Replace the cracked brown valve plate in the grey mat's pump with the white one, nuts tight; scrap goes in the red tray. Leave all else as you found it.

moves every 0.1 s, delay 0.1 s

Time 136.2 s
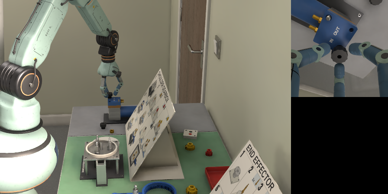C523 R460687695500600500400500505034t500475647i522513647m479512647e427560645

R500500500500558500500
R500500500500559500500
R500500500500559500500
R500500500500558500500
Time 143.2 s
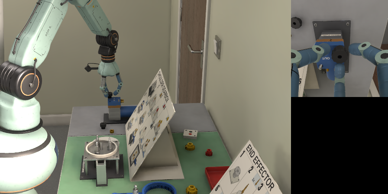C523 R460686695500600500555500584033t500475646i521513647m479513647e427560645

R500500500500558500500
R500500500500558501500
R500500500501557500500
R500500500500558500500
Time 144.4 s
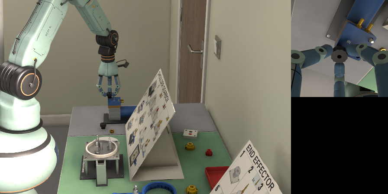C523 R460687695500600500491500400025t500480647i518511647m482510647e427560645

Ri499499499m505497500
Rt500504499i496498498m502499499
R500500500500495500500t500509498i492496496m507496496
R500500500500475500500t500510497i489495495m509495495
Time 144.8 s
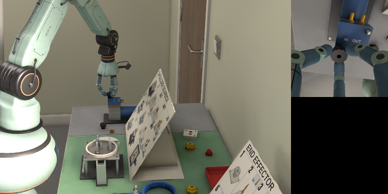C523 R459687695500600499474499403023t500480647i517509647m483509647e427560645

R500500500500453500500i490494495
R500500500500444500500t500509496i490493495m510495495
R500500500500442500500t500510496i489492494m511495494
R500500500500442500500t500511495i488492493m512494493
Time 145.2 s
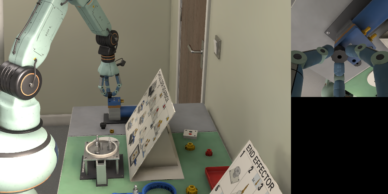C523 R460687695500600500542500409021t500481647i516510647m484509647e427560645

R500500500500443500500i487492493m513494493
R500500500500443500500
R500500499500442500500
R500499500500441499500m512494494
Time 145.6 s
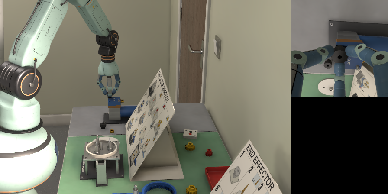C523 R460687695500600500596500473021t500482647i516510647m484509646e427560645

R500499500500442499500
R500500500499442500500
R500500500499442500500
R500499500500443500500
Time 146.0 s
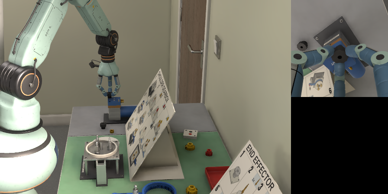C523 R460687695500600500582500558021t500482647i516510647m484510646e427560645

R500499500500442500500
R500500500500443500500
R500500500500442499500
R500499500500442499500
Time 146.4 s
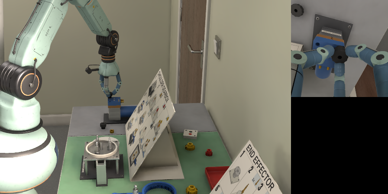C523 R460687695500600501508499600021t500482647i516510647m484509646e427560645

R500499500499441500500
R500500500499443500500
R500500500500443500500
R499499500500442500500
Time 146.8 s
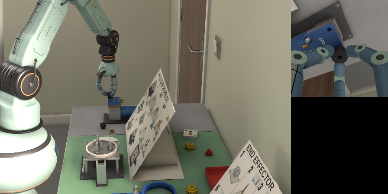C523 R460687695500600500428500570021t500482647i516510646m484509646e427560645

R499499500500441499500m513495494
R500499500500442499500
R500499500500443500500
R499500500500442500500
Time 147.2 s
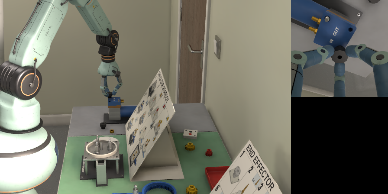C523 R460686695500600500401500489021t500482647i516510646m484510646e427560645

R499499500500446500500
R499499499500467500500
R500500499500489500500
hold
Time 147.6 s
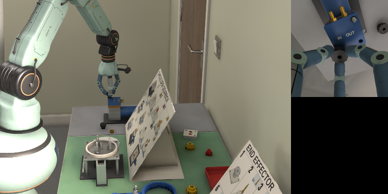C523 R460686695500600500426500433021t500482647i516510646m484510646e427560645

hold
R499499500500500500500t500509496i490494495m510496496
R499499500500499500500t500503499i497498499m503499499
Rt500499500i501500500m499501500
R500500499500503500500t500497500i503501500m497502500
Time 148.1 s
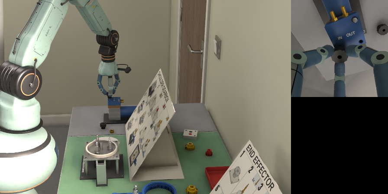C523 R460686695500600500427500432022t500481647i517510647m483510647e427560645

R500500499500524500500t500495500i504502500m496503500
R500500500500546500500
R500500500500556500500i502502500m498501500
R500500500500558500500
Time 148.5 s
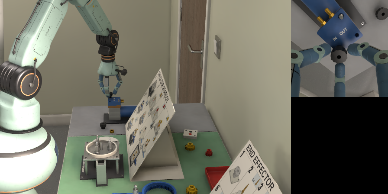C523 R460686695500600500404500472031t500476647i520512647m480513647e427560645

R500500500500558500500i501500500
R500500500500559500500
R500500500501558500500
R500500500501557500500
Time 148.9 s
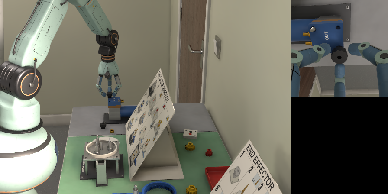C523 R460686695500600500418500557032t500476647i521512647m479512647e427560645

R500500500500558501500
R500501500500558501500
R500501500500558500500
R500500500500558500500
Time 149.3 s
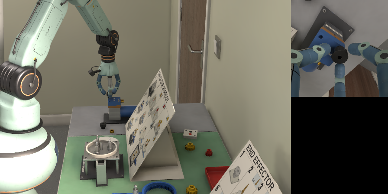C523 R460687695500600500491500600032t500476647i521512647m479512647e427560645

R500500500501558500500
R500500500501558500500
R500500500500558500500
R500500500500558500500
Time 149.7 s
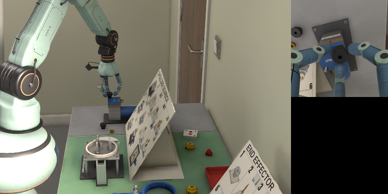C523 R460686695501600500571499570032t500476647i521512647m479512647e426560645

R500500500501558500500
R500500500501558500500
R500500500501558501500
R500500500500558501500
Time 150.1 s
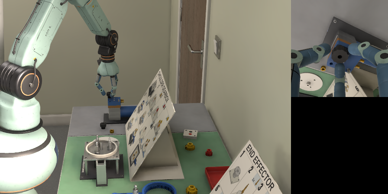C523 R460687695501600500599499488032t500476647i521512647m479512647e426560645

R500500500500558500500
R500500501500558500500
R500500500500557500500
R500500500500558500500t500506500i495497500m504497500
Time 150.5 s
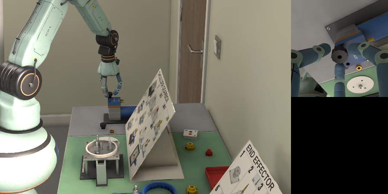C523 R460687695500600500554500416032t500476647i521512647m479512647e427560645

R500500500500558500500
R500500500500554500500t500506500i495497500m504497500
R500500500500533500500t500501500i495497500m504497500
Rt500504498i496499498m502498499
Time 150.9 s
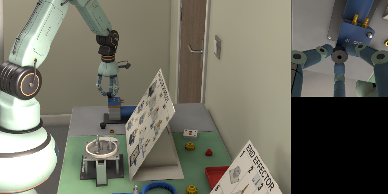C523 R460687695500600499477499403024t500480648i518509647m483510647e427560645

Rt500508497i491496496m507496497
R500500500500495500500t500511495i487494493m511494494
R500500500500475500500t500512495i486493493m512493493
R500500499500453500500i487493493
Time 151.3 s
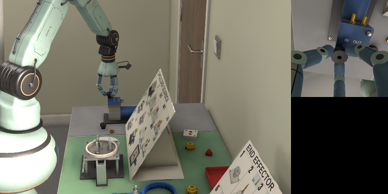C523 R460687695500600499481499402022t500481647i516509647m484509647e427560645

R499500499500443499500
R499499500500443499500
R500499500500442500500
R500499499500442500500
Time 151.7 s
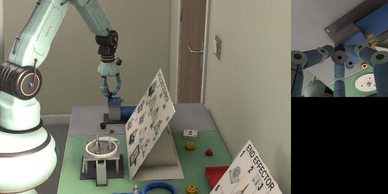C523 R460687695501600500560499420021t500482647i516509647m484509646e426560645

R500499499500442500500
R500500499499443500500
R500499500499442500500
R500499500500443500500
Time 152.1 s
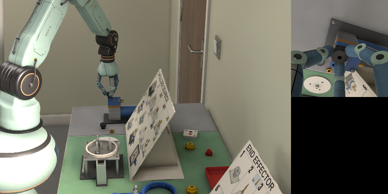C523 R460687695501600500600499495021t500482647i516509647m484509646e427560645

R500499499500442500500
R500499499500442500500
R500499500500442500500i488491493
R500499500500442499500
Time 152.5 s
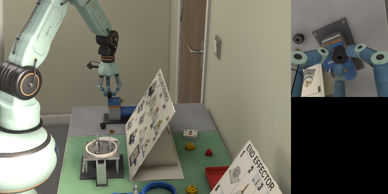C523 R459687695500600500567500574021t500482647i516510647m484510646e427560645

R500499500500442499500
R500499500499442500500
R500499500499442500500
R500499500500442500500
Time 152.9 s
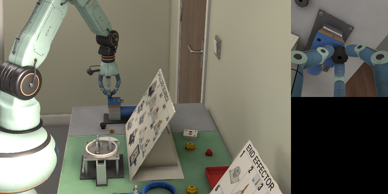C523 R460687695500600500486500599021t500482647i516509647m484510646e427560645

R500499500500442499500
R500499500500443499500
R500499500500442500500
R500499500500442500500
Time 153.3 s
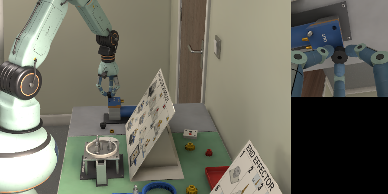C523 R460687695500600500414500552021t500482647i516509646m483509646e427560645

R500499500500443500500
R499499500500442499500
R499499500500442499500
R500500500499446500500
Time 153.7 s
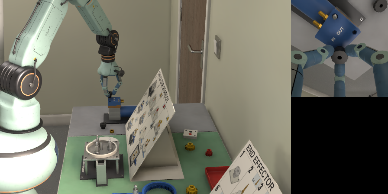C523 R460686695500600500406500467021t500482647i517509646m484510646e427560645

R500499500499467500500
R500497500500488500500
hold
hold
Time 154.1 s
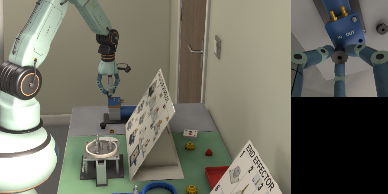C523 R460685695500600500427500432021t500482647i517509646m484510646e426560645

R500500500
hold
R499498500500502500500i487493493
R498489499501507500500
R494481498502515499500
